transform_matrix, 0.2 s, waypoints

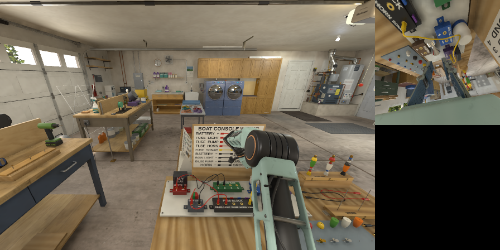R 605 -262 165, -8 -64 -77, 99 -11 -1, 30. Base. Camera 13 136 681, 94 1 -34, 1 -100 0
matrix: 0.077 0.994 -0.076 0.605 0.764 -0.107 -0.636 -0.262 -0.641 -0.009 -0.768 0.165; gripper: 0.030
base: 0.000 0.000 0.000

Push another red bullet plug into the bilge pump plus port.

matrix: 0.077 0.994 -0.072 0.607 0.763 -0.105 -0.638 -0.269 -0.642 -0.006 -0.767 0.165
